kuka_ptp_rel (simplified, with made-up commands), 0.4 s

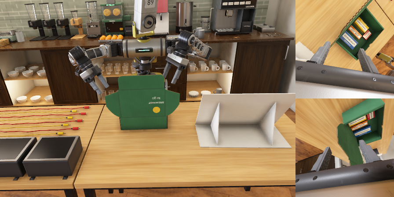R joints 92 40 -70 65 -73 89 -47, 574 -204 248, 14 51 -85, -97 26 0, 71. L joints 94 29 -63 67 95 -96 -19, 565 133 287, 15 -41 -90, -86 -50 9, 70. Torso joints 361. Base. Camera 1588 48 702, -89 -2 -46, 0 100 -4

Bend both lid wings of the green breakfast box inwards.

R: PTP_REL {A1 -0.13, A2 0.18, A3 0.02, A4 0.22, A5 0.02, A6 -0.11, A7 -0.02}
L: PTP_REL {A1 -6.65, A2 6.84, A3 3.02, A4 -0.98, A5 3.17, A6 3.22, A7 -22.91}
SET_torso({t1 1.0})
